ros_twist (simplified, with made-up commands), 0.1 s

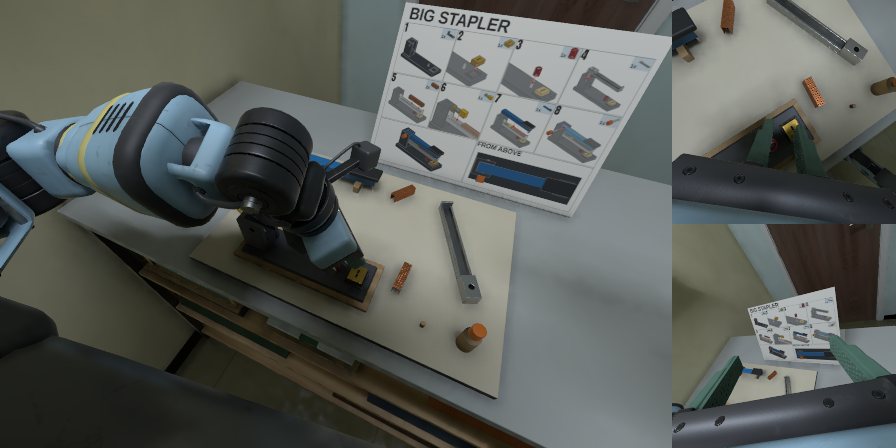R 490 -280 1194, 86 36 -38, 28 -93 -25, 110. L 440 63 879, 27 -34 -90, -81 -59 -1, 26. Base. Head 16 51. Camera 209 21 1232, 60 17 -78, 27 -96 0

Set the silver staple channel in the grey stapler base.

right_twist: {linear: {x: 0.000, y: 0.000, z: 0.000}, angular: {x: 0.00, y: 0.00, z: 0.00}}
right_gripper: {position: 0.110}
left_twist: {linear: {x: 0.040, y: -0.165, z: 0.016}, angular: {x: -0.04, y: -0.01, z: 1.20}}
left_gripper: {position: 0.026}
cmd_vel: {linear: {x: 0.000, y: 0.000}, angular: {z: 0.00}}
head: {pan: 0.00, tilt: 0.00}
